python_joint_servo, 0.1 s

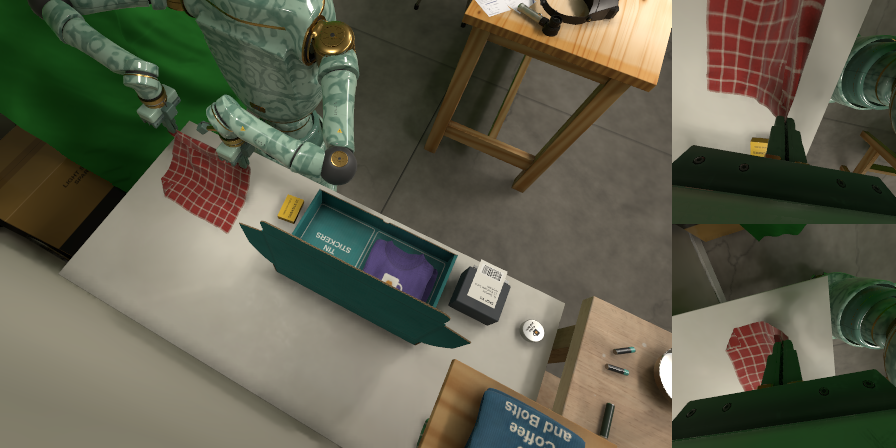R joints 113 41 -108 130 118 -91 25, 378 -149 914, 0 0 -100, -100 2 0, 2. L joints 87 34 -79 126 125 -123 43, 380 107 916, 0 0 -100, -100 0 0, 2. Torso joints 265. Base. Camera 792 599 1864, -36 -17 -92, -46 89 2
right.servo_j([1.979, 0.718, -1.890, 2.270, 2.066, -1.595, 0.440])
right.gripper.move(0.002)
left.servo_j([1.519, 0.593, -1.386, 2.206, 2.182, -2.144, 0.756])
left.gripper.move(0.002)
torso.move(0.265)
base.move(0.000, 0.000, 0.000)

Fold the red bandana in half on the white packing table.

right.servo_j([1.967, 0.721, -1.904, 2.320, 2.030, -1.582, 0.486])
right.gripper.move(0.000)
left.servo_j([1.504, 0.600, -1.405, 2.252, 2.158, -2.129, 0.787])
left.gripper.move(0.000)
